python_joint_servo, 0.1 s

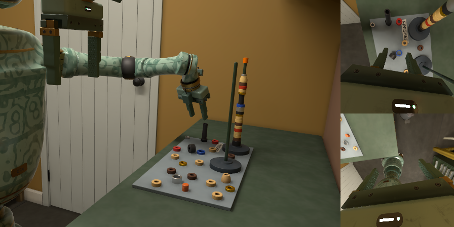R joints 140 37 -103 93 -101 126 -169, 462 -192 360, 0 0 -100, 0 -100 0, 110. L joints 88 57 -72 89 102 -125 -45, 566 447 158, 19 40 -90, 90 -43 0, 49. Torso joints 301. Base. Camera 764 -660 428, -26 94 -24, 96 28 6
right.servo_j([2.435, 0.645, -1.803, 1.615, -1.770, 2.191, -2.955])
right.gripper.move(0.110)
left.servo_j([1.542, 0.988, -1.263, 1.558, 1.773, -2.184, -0.779])
left.gripper.move(0.049)
torso.move(0.301)
base.move(0.000, 0.000, 0.000)

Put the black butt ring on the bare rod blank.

left.servo_j([1.569, 0.957, -1.285, 1.479, 1.858, -2.233, -0.660])
